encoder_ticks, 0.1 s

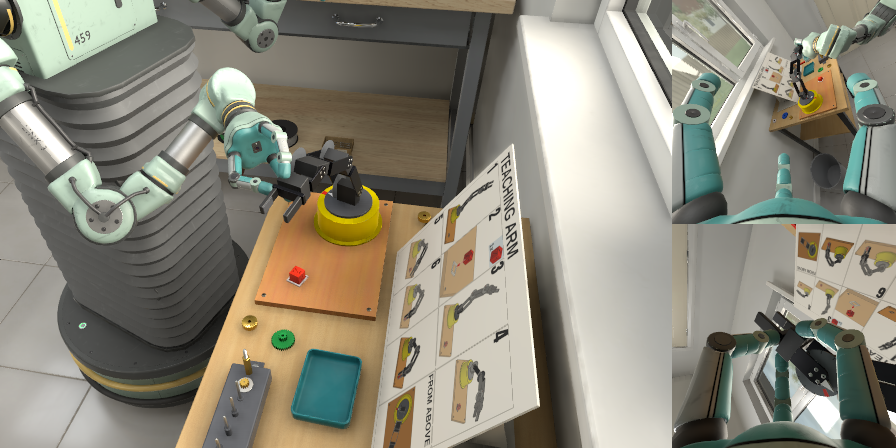R joints 40 6 -59 110 3 -142 33, 565 -122 228, 82 -56 -9, 57 81 13, 28, tips 0 -14 141, 24 10 145, -24 11 145. L joints 6 38 63 135 -101 116 -153, 307 332 356, 63 -75 -18, -77 -60 -20, 142, tips 0 82 147, 71 -41 147, -71 -41 147. Torso joints 297. Base. Camera 941 -608 731, -36 63 -69, 87 50 0
2502,2117,1379,3298,2083,429,2424,28,0,-14,141,24,10,145,-24,11,145,2122,2480,2763,3583,896,3373,309,142,0,82,147,71,-41,147,-71,-41,147,297,0,0,2048

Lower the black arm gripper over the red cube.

2425,2091,1470,3324,2092,448,2533,13,0,-12,140,-5,4,130,4,0,130,2122,2480,2762,3584,896,3372,310,142,0,82,147,71,-41,147,-71,-41,147,297,0,0,2048
